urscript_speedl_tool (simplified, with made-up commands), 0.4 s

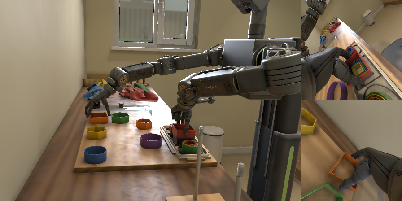R -229 336 1129, 0 100 0, -96 0 -30, 81, tips 12 -10 103, 20 89 104, 6 90 105, -8 34 55, -17 33 50. L 135 311 911, 0 100 0, 16 0 -99, 66, tips 12 -1 105, 20 -79 106, 6 -79 106, -8 -36 47, -18 -35 43. Base. Camera 388, 1 22 97, 100 -4 0

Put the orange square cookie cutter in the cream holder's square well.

right: speedl(in_tool([-0.001, 0.000, 0.002, 0.00, 0.00, 0.00]), a=5)
right: rq_move(61)
right: set_thumb([0.000, 0.016, 0.002])
right: set_index([-0.001, -0.010, 0.001])
right: set_middle([-0.001, -0.015, 0.000])
right: set_ring([0.000, 0.000, 0.000])
right: set_little([0.000, 0.000, 0.000])
left: speedl(in_tool([-0.001, -0.001, 0.042, 0.00, 0.00, 0.00]), a=5)
left: rq_move(95)
left: set_thumb([0.000, 0.003, 0.000])
left: set_index([-0.001, -0.003, -0.001])
left: set_middle([0.000, -0.003, 0.000])
left: set_ring([0.000, 0.000, 0.000])
left: set_little([0.000, 0.000, 0.000])
set_base([0.000, 0.000, 0.000])
